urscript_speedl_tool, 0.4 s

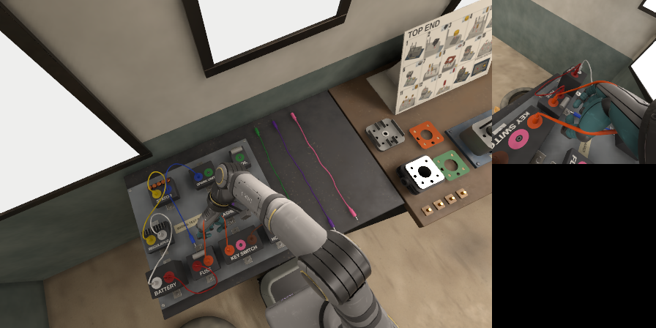R -139 773 85, 13 94 -31, -89 -3 -45, 8, tips 15 25 90, 15 55 91, 6 36 62. Base. Camera 901, -6 93 36, 100 6 0

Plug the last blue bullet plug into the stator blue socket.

speedl(in_tool([0.005, -0.004, -0.009, 0.00, 0.00, 0.00]), a=5)
rq_move(222)
set_thumb([0.001, -0.003, -0.001])
set_index([0.000, 0.000, 0.000])
set_middle([0.000, 0.000, 0.000])
set_base([0.000, 0.000, 0.000])
